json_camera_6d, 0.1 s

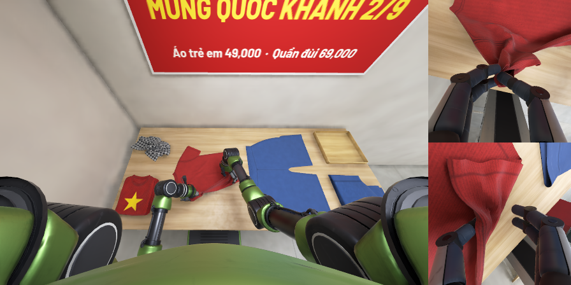R 111 251 963, 29 86 43, 72 11 -69, 39, tips 0 -29 145, 12 27 147, -12 28 147. L -134 306 802, 0 54 84, 98 -15 10, 0, tips 0 5 141, 12 -7 144, -12 -6 144. Base. Head 0 57. Camera 1788, 0 -54 -84
{"right": {"position": [0.111, 0.251, 0.963], "rotation": [0.637, -0.505, 0.582, 0.715, 0.107, -0.691], "gripper": 0.039, "thumb": [0.000, -0.029, 0.145], "index": [0.012, 0.027, 0.147], "middle": [-0.012, 0.028, 0.147]}, "left": {"position": [-0.134, 0.306, 0.802], "rotation": [-0.182, -0.829, 0.529, 0.983, -0.154, 0.097], "gripper": 0.000, "thumb": [0.000, 0.005, 0.141], "index": [0.012, -0.007, 0.144], "middle": [-0.012, -0.006, 0.144]}, "base": [0.000, 0.000, 0.000], "head": [0.000, 1.001]}

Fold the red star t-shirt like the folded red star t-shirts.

{"right": {"position": [0.125, 0.242, 0.968], "rotation": [0.637, -0.507, 0.581, 0.715, 0.107, -0.691], "gripper": 0.040, "thumb": [0.000, -0.029, 0.145], "index": [0.012, 0.028, 0.147], "middle": [-0.012, 0.028, 0.147]}, "left": {"position": [-0.134, 0.306, 0.802], "rotation": [-0.182, -0.829, 0.528, 0.983, -0.154, 0.098], "gripper": 0.000, "thumb": [0.000, -0.015, 0.128], "index": [0.012, 0.012, 0.135], "middle": [-0.012, 0.012, 0.134]}, "base": [0.000, 0.000, 0.000], "head": [0.000, 1.001]}
